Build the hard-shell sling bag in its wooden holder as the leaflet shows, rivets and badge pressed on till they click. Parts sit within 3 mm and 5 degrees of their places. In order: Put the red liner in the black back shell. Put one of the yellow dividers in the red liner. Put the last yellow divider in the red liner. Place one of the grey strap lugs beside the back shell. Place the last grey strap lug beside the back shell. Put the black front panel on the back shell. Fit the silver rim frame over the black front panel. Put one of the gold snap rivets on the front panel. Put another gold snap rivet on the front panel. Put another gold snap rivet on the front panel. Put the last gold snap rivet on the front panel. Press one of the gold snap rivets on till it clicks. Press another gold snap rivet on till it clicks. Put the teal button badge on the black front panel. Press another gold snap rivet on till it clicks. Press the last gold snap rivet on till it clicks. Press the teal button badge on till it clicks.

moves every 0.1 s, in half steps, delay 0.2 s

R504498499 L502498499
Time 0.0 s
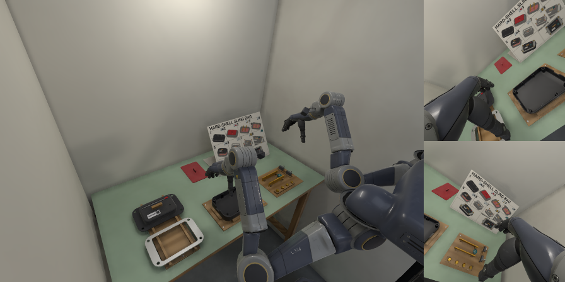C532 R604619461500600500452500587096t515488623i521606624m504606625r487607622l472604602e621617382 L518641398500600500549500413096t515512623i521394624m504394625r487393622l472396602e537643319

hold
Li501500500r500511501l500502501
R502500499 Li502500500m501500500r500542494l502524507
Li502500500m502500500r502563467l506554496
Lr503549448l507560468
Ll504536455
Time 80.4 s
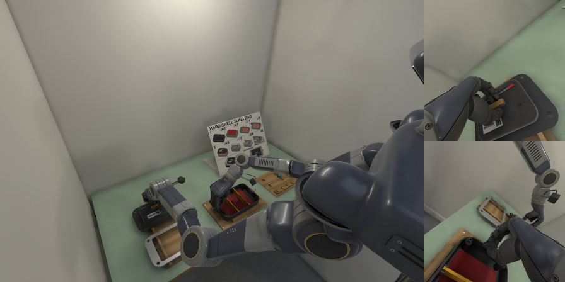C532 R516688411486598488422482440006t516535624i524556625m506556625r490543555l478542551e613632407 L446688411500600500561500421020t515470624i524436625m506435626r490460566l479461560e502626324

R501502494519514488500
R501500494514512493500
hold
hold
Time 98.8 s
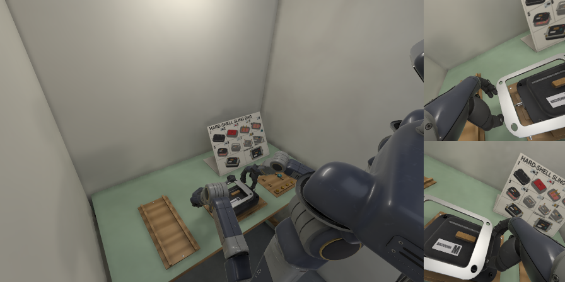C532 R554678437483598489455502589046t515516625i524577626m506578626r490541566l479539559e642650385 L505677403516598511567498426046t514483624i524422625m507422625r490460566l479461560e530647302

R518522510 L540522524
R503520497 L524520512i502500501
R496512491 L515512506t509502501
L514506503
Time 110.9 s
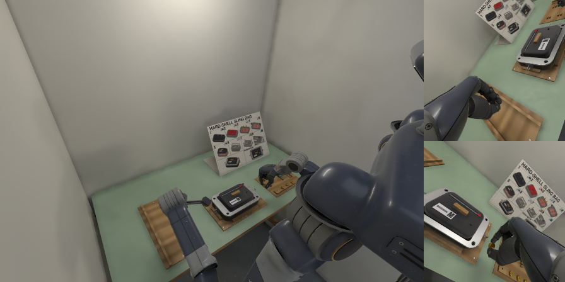C532 R569673430500600500443500582004t515533624i516559625m506545563r490542557l478542552e647652372 L480668380500600499508500400000t515458624i524450625m506450625r490459560l479460554e514635288

R398500428t502514496
R398498428
R405504434
R419514442
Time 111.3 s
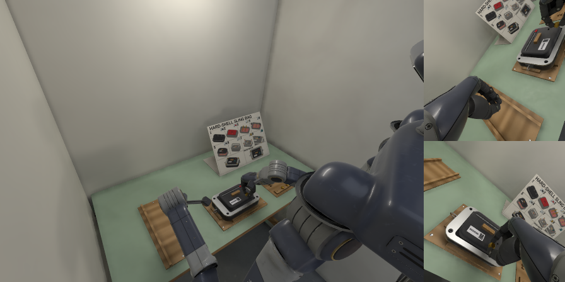C532 R546673415500600500443500582004t515534624i516559625m506545563r490543556l478542551e635648390 L480668380500600499508499400000t515458624i524450625m506450625r490459560l479460554e514635288

R444524458
R474532479
R495528495
R504520501t502512496i502489496
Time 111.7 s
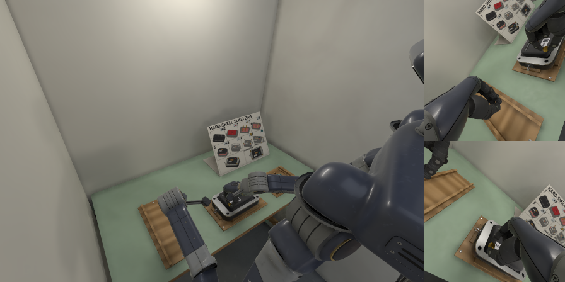C532 R527677403500600500443500583004t515534624i516559625m506545563r490543556l478542551e619642395 L479668380500600500508500400000t515458624i524450625m506450625r490459560l479460554e514635288

R504508501t501507498i501493498
R504502501500500500500t501506498i501494498l501500501
Rm500500501r500500501
Rl501499501
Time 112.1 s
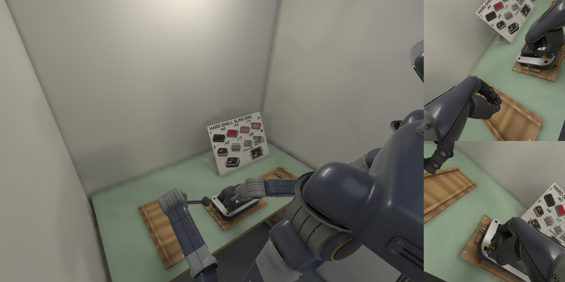C532 R526681402500600500443500582004t515533624i516559625m506545563r490543556l478542551e619643394 L480668380500600499508499400000t515458624i524450625m506450625r490459560l479460554e514635288

Rm500500502
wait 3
R504498501
hold
hold
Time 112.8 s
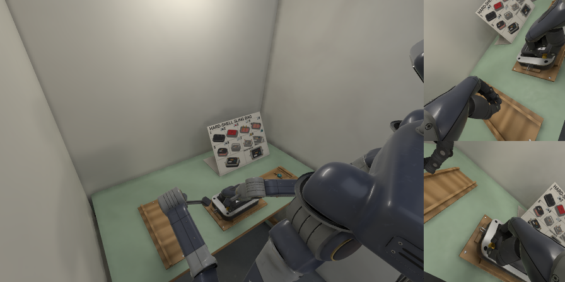C532 R527681403500600500443500582004t516533624i516560625m506545565r490543557l479541552e619643394 L479668380500600500508500400000t515458624i524450625m506450625r490459560l479460554e514635288

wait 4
R502504499
R503510497
R503512497e497498505
R500510498
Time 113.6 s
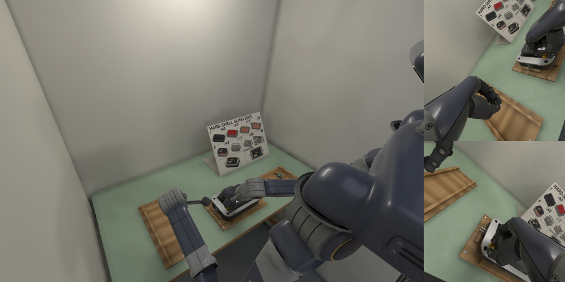C532 R527682402500600500443500582004t516533624i516560625m506545565r490543557l479541552e619643394 L479668380500600499508500400000t515458624i524450625m506450625r490459560l479460554e514635288

R500510500
R502510499
R504510499
R504508499
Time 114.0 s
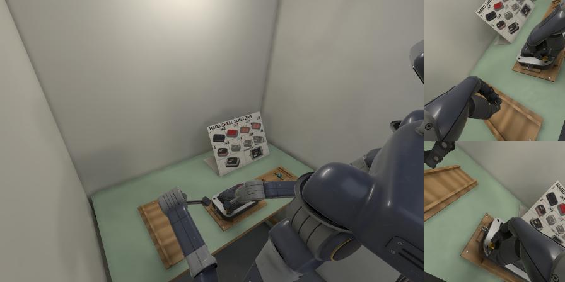C532 R526685402500600500443500582004t516533624i516560625m506545565r490543557l479541552e619643394 L479668380500600500508500400000t515458624i524450625m506450625r490459560l479460554e514635288

hold
R502500500
hold
hold
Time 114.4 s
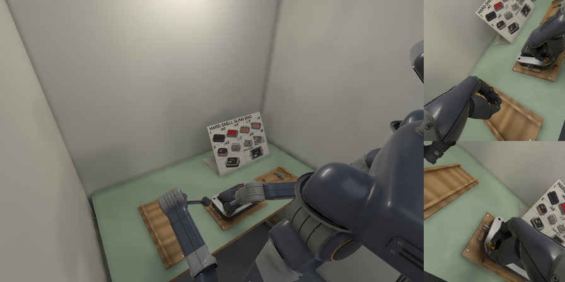C532 R527686402500600500443500582004t516533624i516560625m506545565r490543557l479541552e620643394 L479668380500600500508500400000t515458624i524450625m506450625r490459560l479460554e514635288

Rt500505499i500495499
R502500499t500502500i500498500
Rt500499500i500501500
Rt500498500i500502500
